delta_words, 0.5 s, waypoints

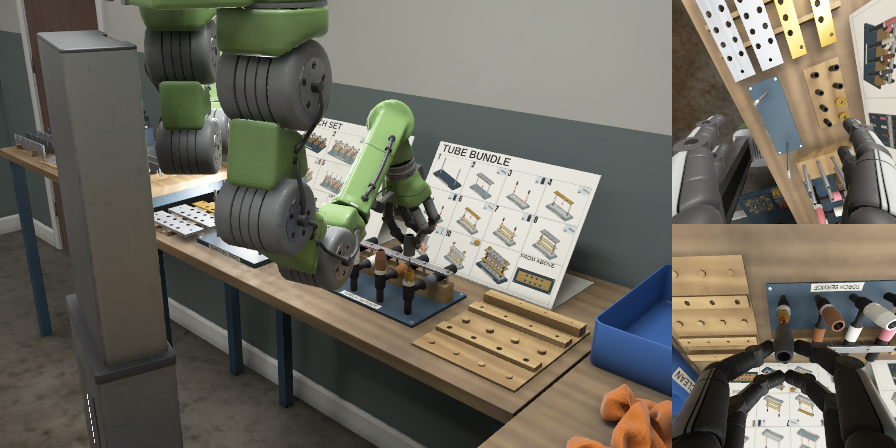R 155 499 1253, 24 94 24, -71 0 70, 18, tips 19 -17 146, 18 17 146, -18 7 143, -18 -7 143. L -257 460 1661, 0 100 0, 92 0 40, 126, tips 18 74 147, 18 -74 147, -18 -74 147, -18 74 147. Base. Camera 1529, 0 35 93, 100 0 0

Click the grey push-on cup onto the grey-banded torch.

R down 21 away 1 tipaway 0 close 15t500508498i500487496m500498499r500501500 L right 0 B500500500
